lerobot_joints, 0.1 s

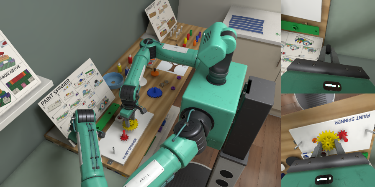R joints 88 4 -93 106 -93 88 -75, 412 109 92, 0 -1 -100, 4 100 -1, 44. L joints 71 70 -64 121 71 -84 49, 555 359 155, 39 0 -92, -1 100 0, 17. Torso joints 681. Base. Camera 5 812 1050, 32 -66 -68, -90 -44 0
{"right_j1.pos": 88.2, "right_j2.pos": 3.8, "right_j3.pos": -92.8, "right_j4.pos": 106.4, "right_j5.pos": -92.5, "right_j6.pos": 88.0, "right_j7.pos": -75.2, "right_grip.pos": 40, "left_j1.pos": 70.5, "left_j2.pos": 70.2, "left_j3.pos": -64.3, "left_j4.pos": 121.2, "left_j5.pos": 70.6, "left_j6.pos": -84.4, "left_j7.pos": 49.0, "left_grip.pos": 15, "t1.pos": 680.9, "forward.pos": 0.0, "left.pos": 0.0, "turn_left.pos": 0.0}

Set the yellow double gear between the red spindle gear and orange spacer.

{"right_j1.pos": 87.5, "right_j2.pos": 3.5, "right_j3.pos": -93.5, "right_j4.pos": 106.0, "right_j5.pos": -93.4, "right_j6.pos": 87.5, "right_j7.pos": -74.7, "right_grip.pos": 31, "left_j1.pos": 70.5, "left_j2.pos": 70.2, "left_j3.pos": -64.3, "left_j4.pos": 121.2, "left_j5.pos": 70.6, "left_j6.pos": -84.4, "left_j7.pos": 49.0, "left_grip.pos": 0, "t1.pos": 680.9, "forward.pos": 0.0, "left.pos": 0.1, "turn_left.pos": 0.0}
